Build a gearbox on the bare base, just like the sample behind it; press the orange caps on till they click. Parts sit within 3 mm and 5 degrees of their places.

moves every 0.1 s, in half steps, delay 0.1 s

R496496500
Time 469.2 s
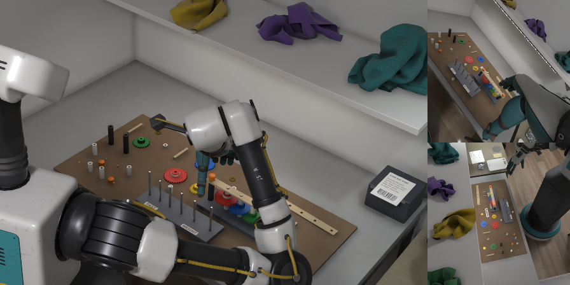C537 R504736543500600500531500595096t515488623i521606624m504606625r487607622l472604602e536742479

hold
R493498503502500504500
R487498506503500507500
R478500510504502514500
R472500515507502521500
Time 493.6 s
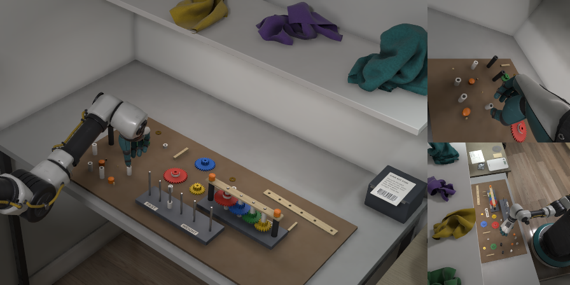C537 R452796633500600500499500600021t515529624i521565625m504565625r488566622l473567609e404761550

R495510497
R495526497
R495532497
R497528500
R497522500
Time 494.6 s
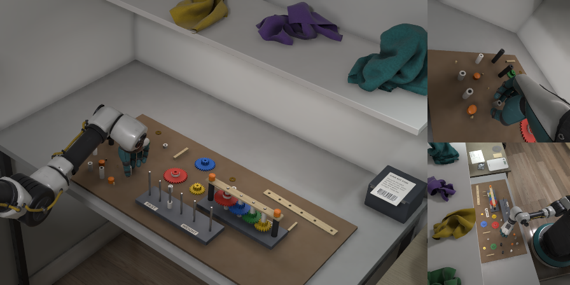C537 R452805632500600500499500600021t515529624i521565625m504565625r488566622l473567609e404762548

Rt500505500i500495500m500495500r500495500l500495500
hold
Rt500505500i500494500m500495500r500495500l500495500
Rt500505500i500495500m500495500r500495500l500495500
Rt500502500i500498500m500499500r500496500
Rt500505499i500497499m501498499
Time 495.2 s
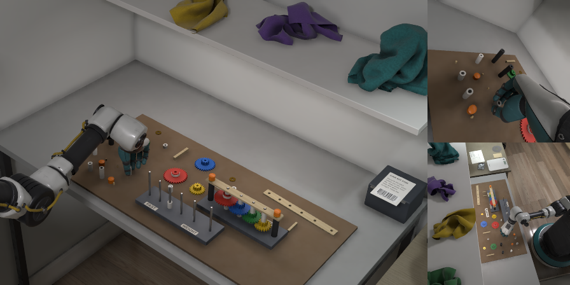C537 R452805632500600500499500600008t515535625i521558626m503558626r488558622l473559609e404763548

Rr500495500l500495500
Ri500497499m500498499r500494500l500495500
Rt501504499
Rm500498500
hold
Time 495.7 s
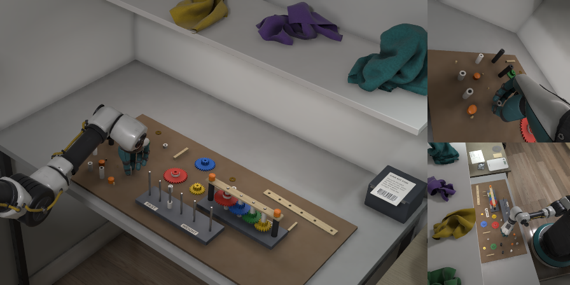C537 R452805632500600500499500600006t515536624i521557625m504558625r488551622l472554609e404763548

hold
R497484500
R499470499
R502456493
R508450488
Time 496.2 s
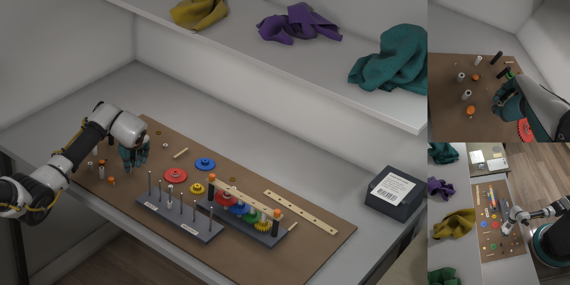C537 R452801632500600500499500600006t515536624i521557625m504557626r488551622l472554609e404762548

R518444476
R530440465500502500500
R540438451
R547438442500504500500
R555444435
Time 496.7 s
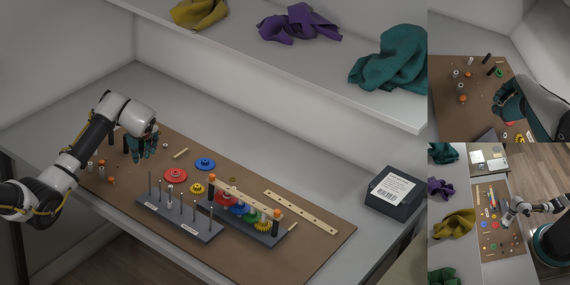C537 R461786621500600500500500600006t515536624i521557625m504557626r488551622l472554609e411763544

R558452433500504500500
R558460430
R560468426499502501500
R560480428499504501500
R556490434
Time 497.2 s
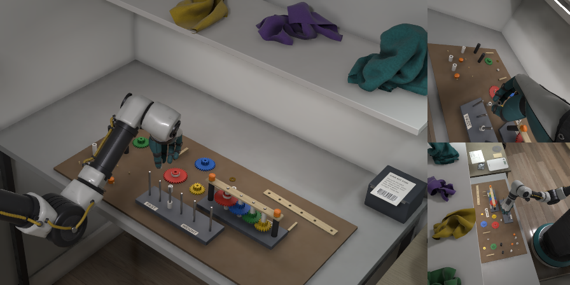C537 R478777602500600500504500600006t515536624i521557625m504557626r488551622l472554609e426762530

R547502442500502500500
R541512450500502500500
R531520462500502500500
R521518473
R509510484
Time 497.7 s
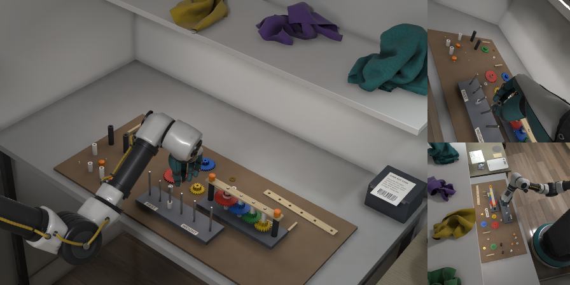C537 R488781590499600500505500600006t515536624i521557625m504557626r488551622l472554609e434761518

hold
R497498500
hold
Ri500499500m500497499
hold
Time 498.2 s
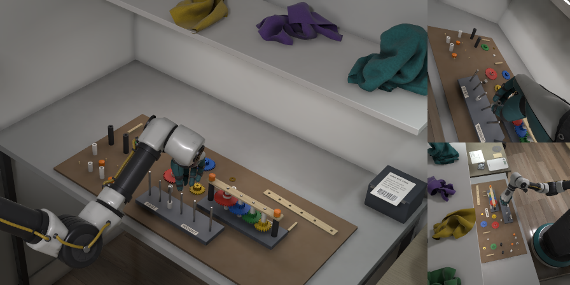C537 R488781590499600500505500600006t515536624i521557625m504557626r488551622l472554609e434762517

R499500499
R500508500
R501512501
R499512501
R497512500500500497500
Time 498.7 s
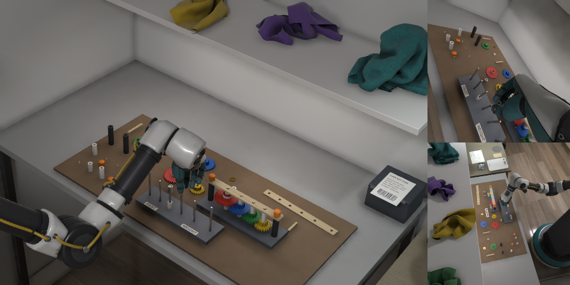C537 R489784590499600500505500600006t515537624i522557626m504557625r488551622l472554609e433762517

R496518498
R496530498
R497544500
R497552500
R497546500
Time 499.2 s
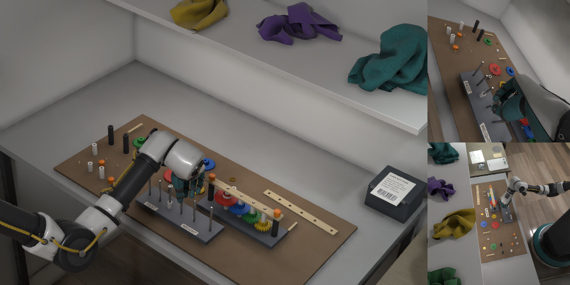C537 R489794590500600500505500600006t515537624i522557626m504556625r488551622l472554609e431765516

R496538498
R496528498
R497516500500500500500
hold
hold
